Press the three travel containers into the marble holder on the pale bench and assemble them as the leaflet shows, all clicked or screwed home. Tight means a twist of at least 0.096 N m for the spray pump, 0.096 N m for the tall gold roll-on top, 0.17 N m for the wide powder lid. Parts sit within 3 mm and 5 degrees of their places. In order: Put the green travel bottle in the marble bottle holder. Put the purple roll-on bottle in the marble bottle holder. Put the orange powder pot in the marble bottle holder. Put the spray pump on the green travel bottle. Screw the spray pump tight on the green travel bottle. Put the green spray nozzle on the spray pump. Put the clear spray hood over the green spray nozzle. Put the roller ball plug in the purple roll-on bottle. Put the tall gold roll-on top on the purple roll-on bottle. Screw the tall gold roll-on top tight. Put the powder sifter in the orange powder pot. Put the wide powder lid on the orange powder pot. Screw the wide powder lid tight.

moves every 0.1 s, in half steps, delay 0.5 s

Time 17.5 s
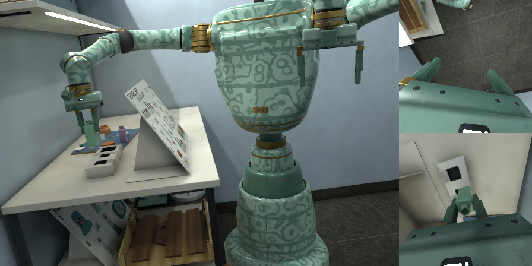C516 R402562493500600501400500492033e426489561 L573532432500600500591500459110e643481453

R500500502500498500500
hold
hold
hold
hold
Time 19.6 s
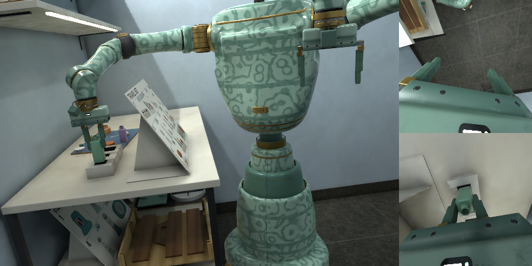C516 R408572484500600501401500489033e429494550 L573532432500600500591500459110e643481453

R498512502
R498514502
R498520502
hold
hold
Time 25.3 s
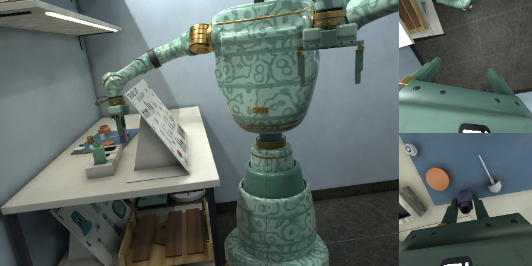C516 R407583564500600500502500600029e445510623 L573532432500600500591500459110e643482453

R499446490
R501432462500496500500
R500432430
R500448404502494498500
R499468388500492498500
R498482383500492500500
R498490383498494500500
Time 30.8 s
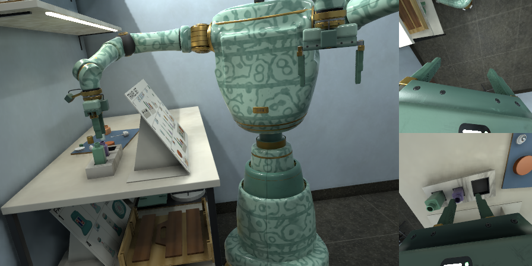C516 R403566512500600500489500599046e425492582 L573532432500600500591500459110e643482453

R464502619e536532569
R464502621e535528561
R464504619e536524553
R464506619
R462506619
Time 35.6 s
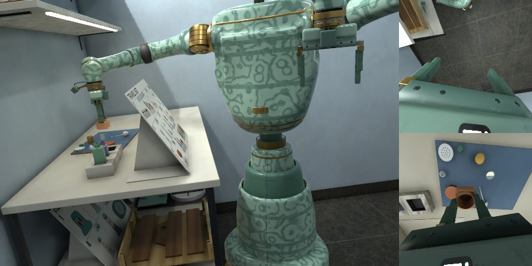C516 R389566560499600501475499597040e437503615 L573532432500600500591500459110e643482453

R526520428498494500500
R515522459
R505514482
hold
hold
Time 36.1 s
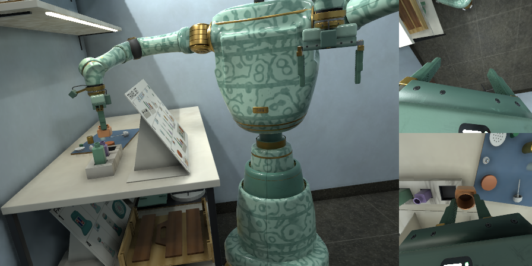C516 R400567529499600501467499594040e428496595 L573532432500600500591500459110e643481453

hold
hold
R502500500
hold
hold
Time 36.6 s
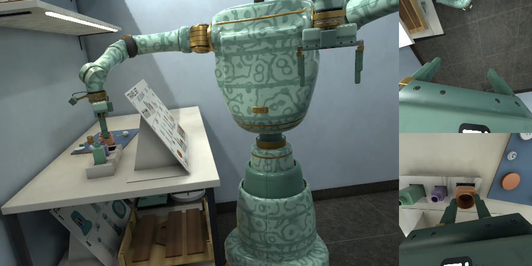C516 R404571518499600500464500593040e426494585 L573532432500600500591500459110e643481453

hold
R500510502500498498500
R500522502
R500526502502500500500
R500522500
R500518502
R500516500
R500516500
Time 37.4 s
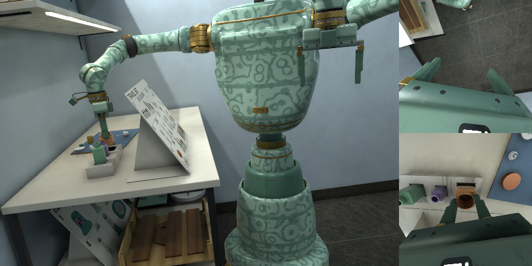C516 R404572518500600500464500593040e426494584 L573532432500600500591500459110e643481453

R500516500
R500514502
R500514502
R500514500
R500518500
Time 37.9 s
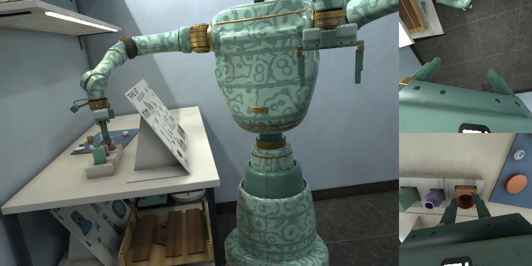C516 R404578519500600501464499593040e425495582 L573532432500600500591500459110e643481453

R500518502
hold
hold
R500508500500500500522
R500500500
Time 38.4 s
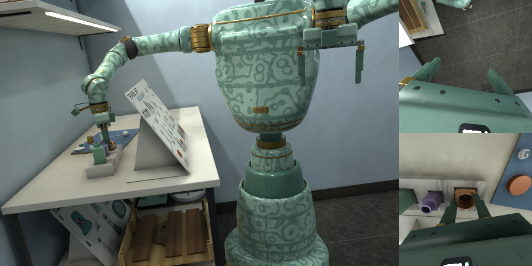C516 R404581519500600501464499593040e425496581 L574532432500600500591500459110e643481453

R500496500
R502492502500500500500
hold
hold
hold
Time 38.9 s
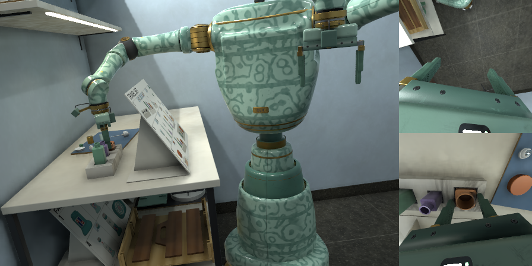C516 R404582518500600501464500593062e425496581 L573532432500600500591500459110e643482453

hold
hold
R496476502
R487456507498500502500
R456460526496500506500
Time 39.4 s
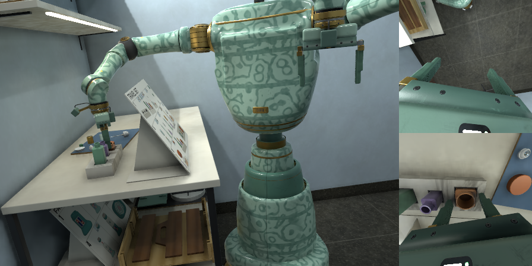C516 R404581519500600501464499593062e425496581 L573532432500600500591500459110e643481453

R422476548495500510500
R406490565495500514500
R408496575495500518500
R421498588492500519500
R434498597492500521481
R457500607492500523500
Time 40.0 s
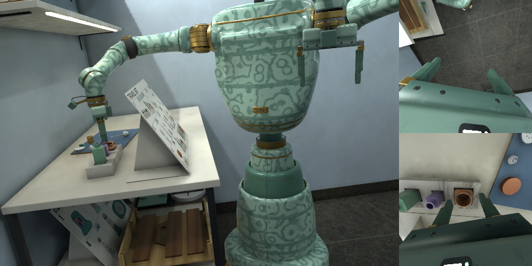C516 R400574521498600499464500593062e426495586 L573532432500600500591500459110e643481453

R485502611492502521500e554530603
R517502608492502521500e571532614
R546504600492500521500e585528611
R569504590494500520500e598524604
R584506575493500517500e609522593
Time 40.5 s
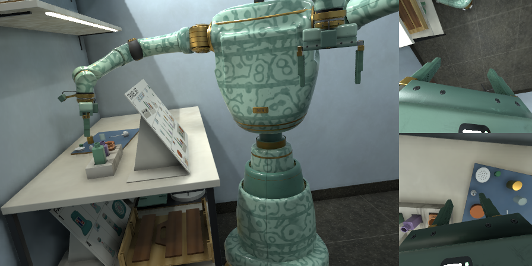C516 R377573542483598493464501593053e430498601 L573532432500600500591500459110e643481453

R589510560493500515500e606518575
R586512547495500514500e596502558
R566514530497500510500e565488537
R543516516498500504500e533482519
R519512508e508486505
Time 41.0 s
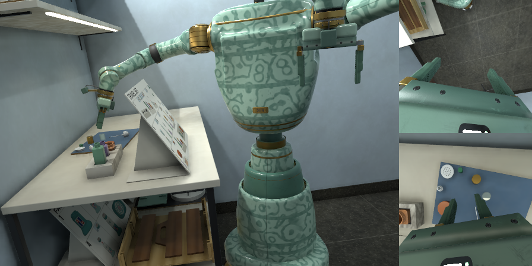C516 R383574570463592486464500593043e451505630 L573532432500600500591500459110e643481453

R506504502500500500500
R500500500
hold
hold
hold
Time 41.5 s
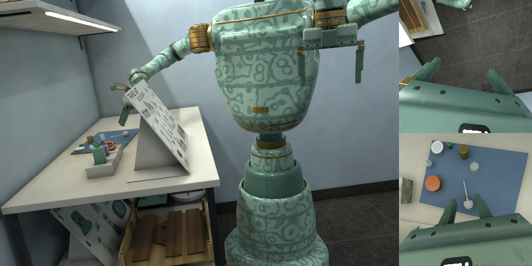C516 R403577581453587482464500593043e472505644 L573532432500600500591500459110e643481453

hold
R500516502e492496497
R502532502e485496493
R502542502e487506493
R502542502500500500491
R502536500
R502526500
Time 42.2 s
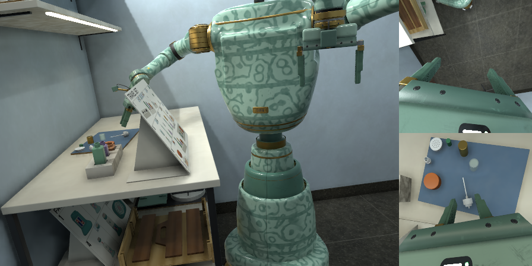C516 R403577582453587482464500593043e472505644 L573532432500600500591500459110e643481453

R500514500
hold
hold
R502498500500500500466
hold
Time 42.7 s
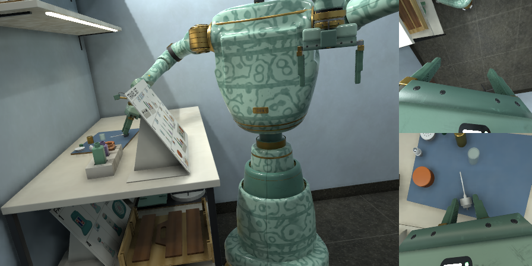C516 R403588582453587482464500593034e469507643 L573532432500600500591500459110e643482453

hold
hold
hold
hold
R500472502500504496500
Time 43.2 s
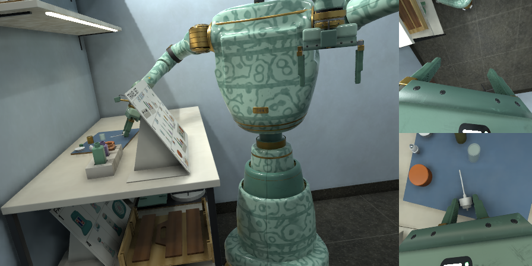C516 R403589582453587482464500593025e469508642 L573532432500600500591500459110e643482453

R500440502503512490500
R503412492506526478500
R506396478509540467500e448448474
R510398455508550456500e424458454
R512408431504556450500e409474436
R514426405498558448500e402492418
R515442387492562445500e409506410
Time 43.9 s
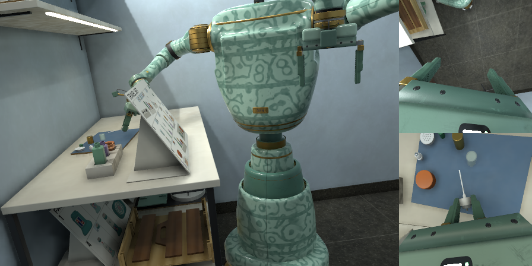C516 R404581582457589486471500596025e468504643 L573532432500600500591500459110e643482453

R514454377484564447500e423512409
R515464373478564448500
R513472369472564452500
R507474366465564457500
R503478364459564462500
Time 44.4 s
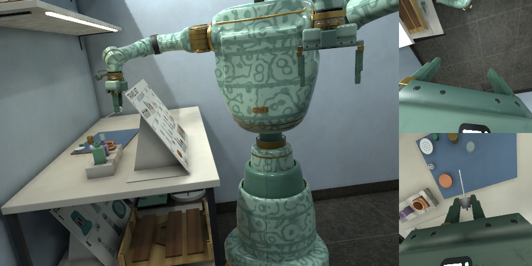C516 R407557565496600500520501598025e449494629 L573532432500600500591500459110e643481453

R501480362455564466500
R497482361454562472500
R495482365453560480500
R493486371457554486500
R492490383461546491500
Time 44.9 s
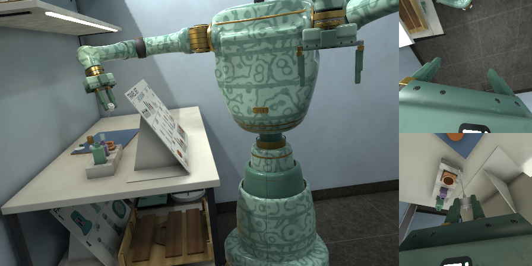C516 R410549529532589467572500570025e433497609 L573532432500600500591500459110e643481453

R493500415470534496500
R496508450482522499500
R498508478490510499500
hold
hold
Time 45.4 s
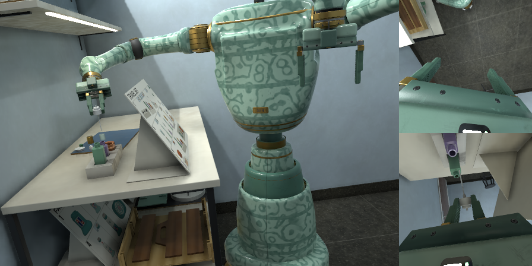C516 R409544493520560423597500524025e430497601 L573532432500600500591500459110e643482453

hold
hold
hold
hold
R500514500
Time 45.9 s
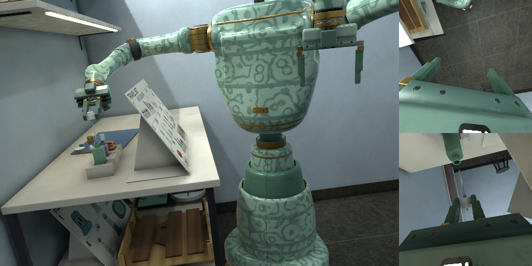C516 R409545483510550414599500511025e428498595 L573532432500600500591500459110e643482453

R498530500500502502500
R498540500
R500544502
R502544502
R500542502
R500536500
R500526500
R500514502
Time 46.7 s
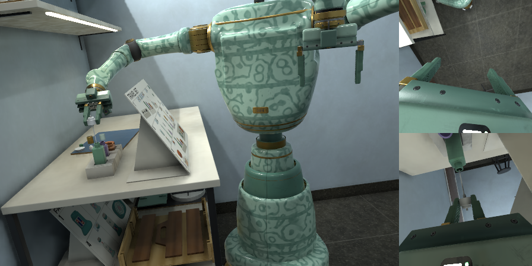C516 R408551483509550414599500510025e428498594 L573532432500600500591500459110e643482453

hold
hold
hold
hold
hold
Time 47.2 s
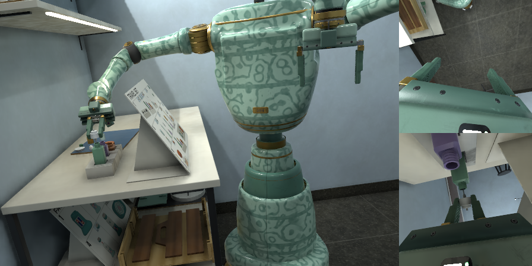C516 R408562483509550414599500510025e427501590 L573532432500600500591500459110e643482453

hold
R502508500
R502518500
R500522500e497502488
R500518500
R500514500
R502518502
hold
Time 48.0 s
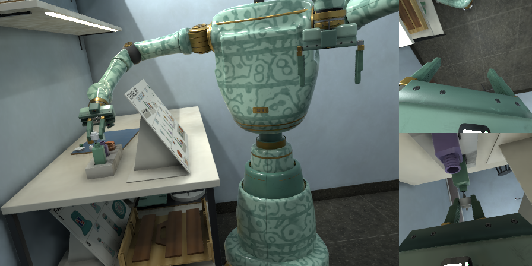C516 R408563483509550414599501510025e427501590 L573532432500600500591500459110e643482453

hold
R500508502
R502498502
R502494504
hold
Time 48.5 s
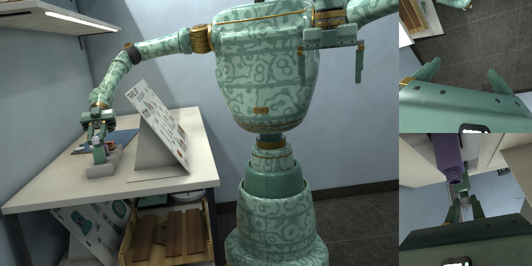C516 R408566482508549413599501510025e427502588 L574532432500600500591500459110e643482453

R502502502
R502510502
R500514500
R500512500
R500506500
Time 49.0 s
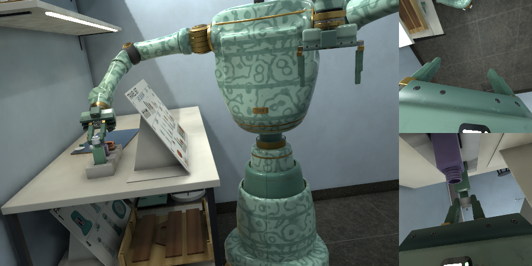C516 R408566483509550414599500510025e427502589 L573532432500600500591500459110e643482453

hold
hold
hold
R500500502500498500520
R500498502
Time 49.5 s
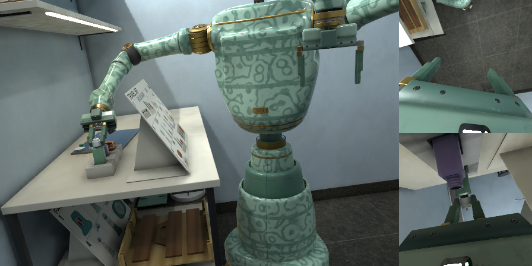C516 R408568483509550414599500510025e427503588 L573532432500600500591500459110e643482453

R502496500500500500500
hold
hold
hold
hold
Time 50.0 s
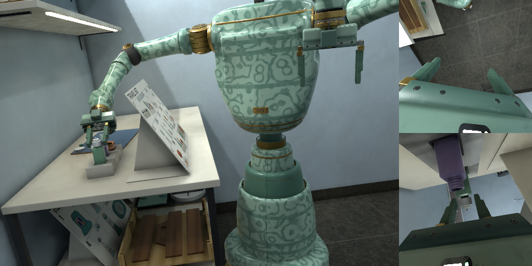C516 R408568483509550414599500511045e427503588 L573532432500600500591500459110e643482453

hold
R500500500508486501500
R502500500518472503500
R502502498527456508500
R500502502535442513500
R500502502537432517500
R500500502534428521500
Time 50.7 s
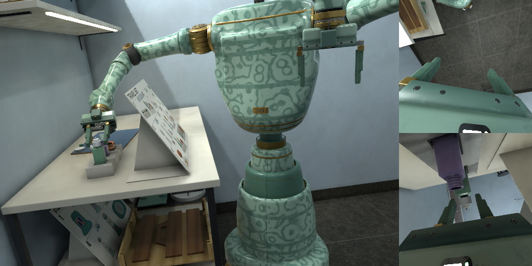C516 R409568483510550414599500512045e427503588 L573532432500600500591500459110e643482453

R502500502530426525500
R502500502524424526500
R502498500520422530500
R502500500515422531500
R502500502509422531500
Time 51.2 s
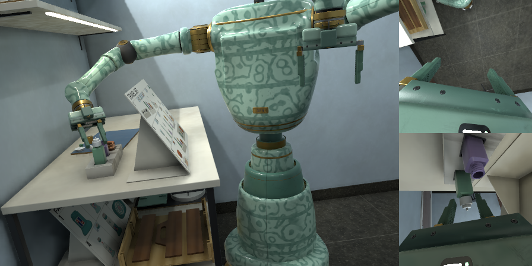C516 R409569483539573445581501559045e425500572 L573532432500600500591500459110e643482453

R502500504504422528500e515488465
R500500502500420528500
R500500502496420528500
R500500502492422527500
R498498502488422525500e485486533
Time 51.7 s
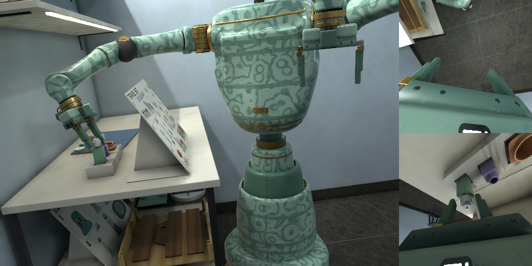C516 R409569484537593493516501599045e431496542 L573532432500600500591500459110e643482453

R498498502486428519500
R500500500487438515500
R502500500489454511500
R502498500494470505500
R500498502496486502500
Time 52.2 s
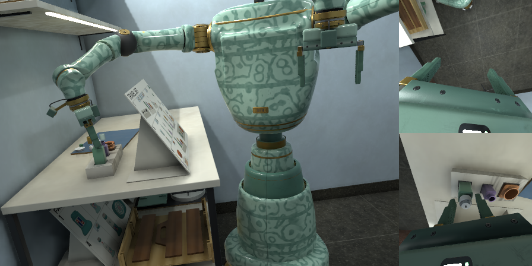C516 R408569484513599507450500587045e432491542 L573532432500600500591500459110e643481453

hold
R500500500
hold
hold
hold
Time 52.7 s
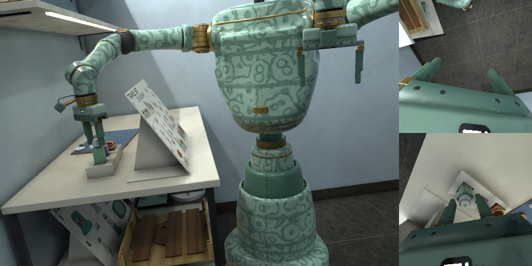C516 R408569484500600500417500555045e429490550 L573532432500600500591500459110e643482453

hold
R502500500500500500490
R504502500500500500460
R504502500500500500460
R504500502500500500490
R504500502500500500490
R502500502502500500490
hold
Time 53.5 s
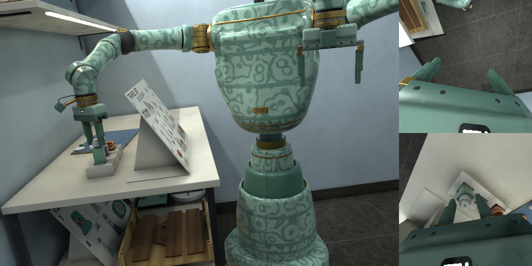C516 R408569484500600500417500556045e429490550 L573532432500600500591500459110e643482453

hold
hold
hold
hold
R504500502500528500500
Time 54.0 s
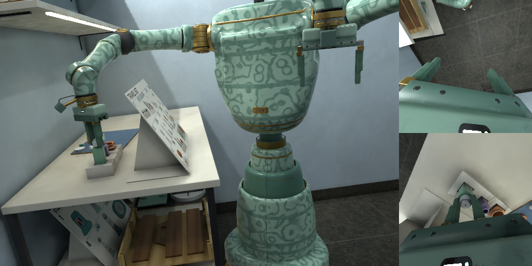C516 R408569484500600500417500556026e429490550 L573532432500600500591500459110e643482453

R504500502500558500500
R504500500502582500500
R504500500502600500500
R504500500500608500500
R504500502500610500500
R504500500502610500500
R504500500502610500500
R504500500500610500500e500498496
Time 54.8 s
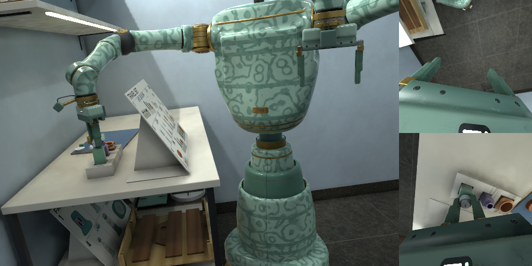C516 R408569484500600500443500582026e429490550 L573532432500600500591500459110e643482453

R504500500500610500500
R504500500500610500500
R502500500500608500500
R502500500500608500500
R502500498500606500500
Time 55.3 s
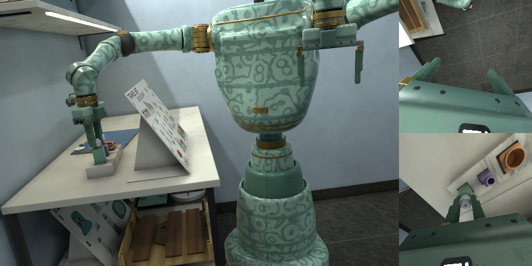C516 R408569484500600500540501592026e428492551 L573532432500600500591500459110e643482453

R502500498500590500500
R502500498500570500500
R502500500500540500500
hold
hold
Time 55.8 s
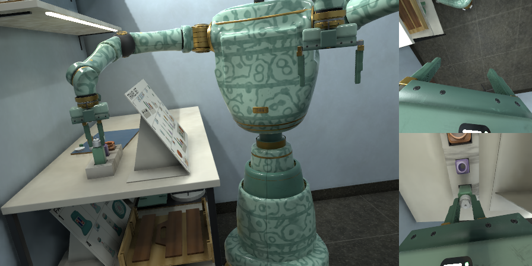C516 R408569484500600500599500513026e428492551 L573532432500600500591500459110e643481453

hold
R502500498500498500510
R502500498500492500500
R502500500500468500500
R500498502500444500500
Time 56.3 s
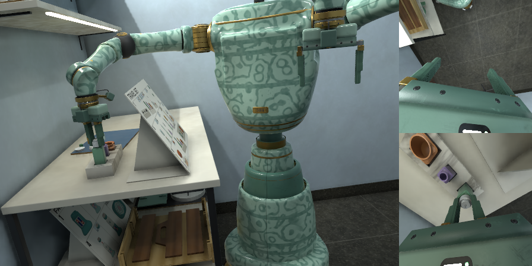C516 R408569484500600500592500461026e428493551 L573532432500600500591500459110e643481453

R500498502500420500500
R500498500500402500500e502488496
R500498500500394500500
R500498500500392500500
R500500502500392500500
